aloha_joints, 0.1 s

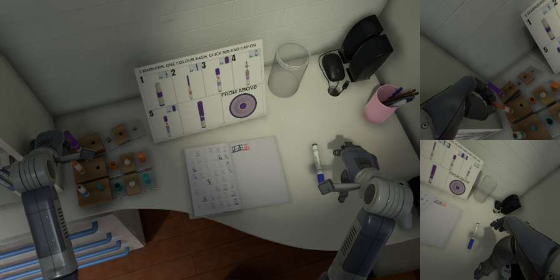R joints -57 34 52 118 -27 -98 -13, 458 -129 206, 0 0 -100, 100 0 0, 96, tips 15 -12 123, 21 106 124, 4 106 125, -13 107 122, -28 104 102. L joints 83 53 -56 82 46 -72 -1, 474 555 173, 2 -1 -100, -94 -35 -2, 2, tips 15 -38 125, 24 -56 126, 7 -54 126, -10 -41 63, -21 -39 57. Torso joints 581. Base. Camera 137 178 1132, 39 1 -92, 7 -100 1
[1.441, 0.923, -0.980, 1.423, 0.806, -1.264, -0.012, 0.02, 0.015, -0.038, 0.125, 0.024, -0.056, 0.126, 0.007, -0.054, 0.126, -0.010, -0.041, 0.063, -0.021, -0.039, 0.057, -0.996, 0.585, 0.912, 2.067, -0.463, -1.714, -0.227, 1.00, 0.015, -0.012, 0.123, 0.021, 0.106, 0.124, 0.004, 0.106, 0.125, -0.013, 0.107, 0.122, -0.028, 0.104, 0.102, 0.581, 0.000, 0.000, 0.000]

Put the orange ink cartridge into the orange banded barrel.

[1.446, 0.908, -0.985, 1.419, 0.799, -1.251, -0.021, 0.00, 0.015, -0.041, 0.124, 0.024, -0.055, 0.125, 0.007, -0.052, 0.125, -0.010, -0.041, 0.063, -0.021, -0.039, 0.058, -0.996, 0.586, 0.912, 2.067, -0.464, -1.714, -0.227, 1.00, 0.015, -0.012, 0.123, 0.021, 0.106, 0.124, 0.004, 0.106, 0.125, -0.013, 0.107, 0.122, -0.028, 0.104, 0.102, 0.580, 0.000, 0.000, 0.000]
